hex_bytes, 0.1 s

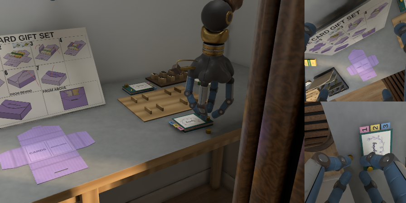R 166 399 840, -2 100 2, 44 -1 90, 30, tips 0 -25 179, 25 0 179, 0 25 179, -25 0 179. L -362 64 974, 0 100 5, 67 -3 74, 195, tips 0 110 179, 110 0 179, 0 -110 179, -110 0 179. Camera 470, 0 40 92, 100 0 0

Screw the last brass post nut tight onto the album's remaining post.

7E87F18768067F67C3D95800800800800800800800800800800800800800800800800800800000800800800800800800800800800800800800
